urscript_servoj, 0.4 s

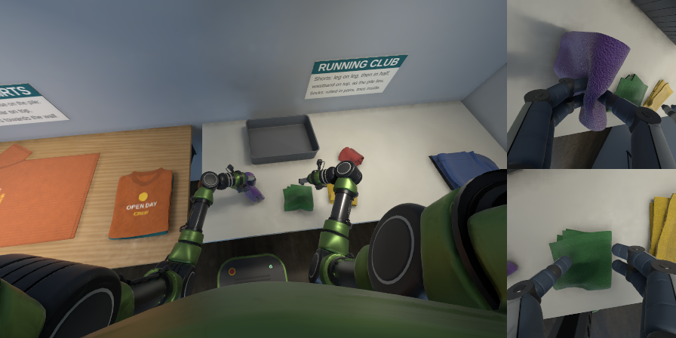R joints 29 -5 99 45 -96 70, 455 -318 927, 24 0 -97, -16 -99 -4, 51, tips 0 -35 146, 12 34 147, -12 34 147. L joints -14 -1 85 68 -59 96, 484 -32 917, 13 -46 -88, 25 -84 47, 4, tips 0 12 143, 12 -9 144, -12 -10 144. Torso joints 787. Base. Camera 98 -8 1775, 48 -5 -87, -11 -99 0
servoj([0.4980, -0.0838, 1.7340, 0.7780, -1.6783, 1.2240]) # right
rq_move(152) # right
set_thumb([0.000, -0.035, 0.146]) # right
set_index([0.012, 0.034, 0.147]) # right
set_middle([-0.012, 0.034, 0.147]) # right
servoj([-0.2503, -0.0221, 1.4898, 1.1927, -1.0347, 1.6755]) # left
rq_move(247) # left
set_thumb([0.000, 0.012, 0.143]) # left
set_index([0.012, -0.009, 0.144]) # left
set_middle([-0.012, -0.010, 0.144]) # left
set_torso([0.787])
set_base([0.000, 0.000, 0.0000])

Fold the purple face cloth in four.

set_thumb([0.000, -0.034, 0.146]) # right
set_index([0.012, 0.033, 0.147]) # right
set_middle([-0.012, 0.033, 0.147]) # right
servoj([-0.0840, -0.0529, 1.3570, 1.4010, -1.1542, 1.3859]) # left
rq_move(255) # left
set_thumb([0.000, -0.014, 0.128]) # left
set_index([0.012, 0.010, 0.135]) # left
set_middle([-0.012, 0.009, 0.135]) # left
